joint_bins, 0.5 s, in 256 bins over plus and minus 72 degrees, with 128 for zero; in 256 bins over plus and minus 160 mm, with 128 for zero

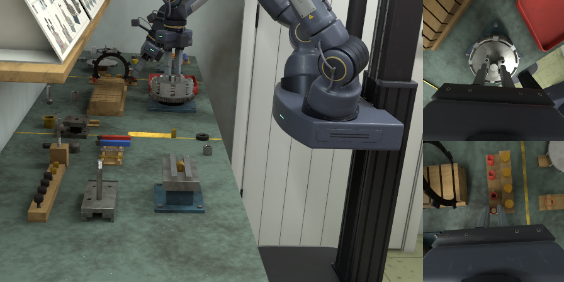R joints 15 42 19 92 -68 30 47, 622 -236 43, 50 0 -87, -1 -100 0, 16. L joints -39 49 -18 77 -5 64 -18, 509 -10 108, 0 0 -100, -73 -68 0, 30. Torso joints 503. Base. Camera 606 1759 507, -12 -94 -33, -99 11 7

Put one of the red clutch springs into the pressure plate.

112 118 134 136 130 143 143 0 132 94 121 163 125 107 125 69 128 128 128 128
